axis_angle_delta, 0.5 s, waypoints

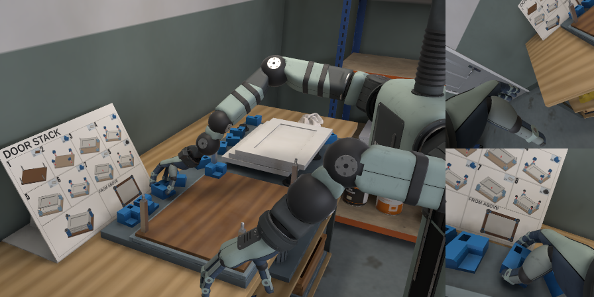R 674 -257 49, 37 35 -86, 70 -71 1, 49, tips 13 8 104, 20 70 105, 5 70 105, -8 33 55. L 511 380 218, 0 0 -100, -99 12 0, 81, tips 13 10 103, 18 -89 104, 3 -89 105, -11 -90 102. Base. Camera 592 954 716, -8 -91 -41, -100 7 3

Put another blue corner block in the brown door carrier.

right position: 0.0 0.0 1.8; rotation: 0.90 0.39 0.18 0.5; gripper: 3.2; thumb: 0.2 2.5 -0.4; index: -0.1 -1.3 -0.2; middle: 0.0 -1.3 -0.3; ring: 0.0 0.0 -0.5
left position: 0.1 0.0 0.0; rotation: 0.42 0.91 0.04 0.1
base: 0.0 0.0 0.0
